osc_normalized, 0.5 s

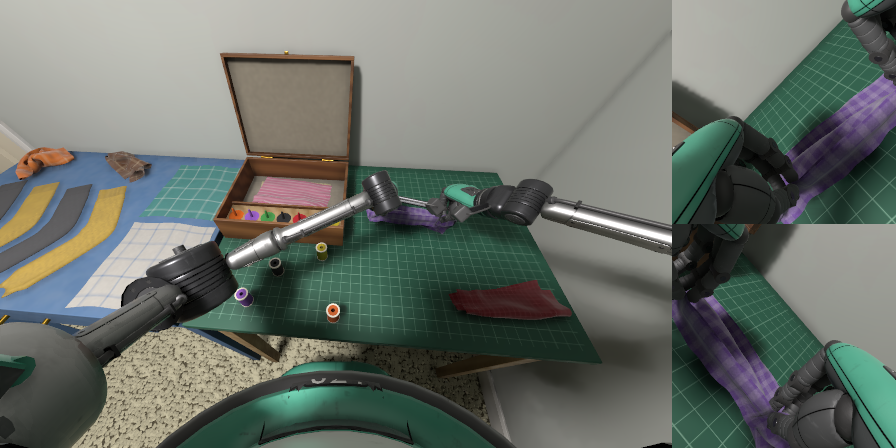R 497 -287 85, 12 1 -99, 96 25 12, 0, tips 15 39 125, 21 52 126, 4 50 125, -12 47 122, -28 49 109. L 513 -129 86, 11 -2 -99, -95 29 -11, 0, tips 16 -43 123, 21 -57 125, 5 -55 124, -13 -51 122, -28 -53 109. Base. Head 0 48. Camera 108 0 549, 61 0 -79, 0 -100 0

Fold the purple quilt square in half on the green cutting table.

[-0.147, 0.005, -0.150, 0.008, 0.108, 0.000, 1.00, 0.000, 0.000, 0.000, 0.000, 0.000, 0.000, 0.000, 0.000, 0.000, 0.000, 0.000, 0.000, 0.000, 0.000, 0.000, -0.151, 0.009, -0.150, 0.000, 0.108, 0.002, 1.00, 0.000, 0.000, 0.000, 0.000, 0.000, 0.000, 0.000, 0.000, 0.000, 0.000, 0.000, 0.000, 0.000, 0.000, 0.000, 0.000, 0.000, 0.000, 0.000, 0.000]
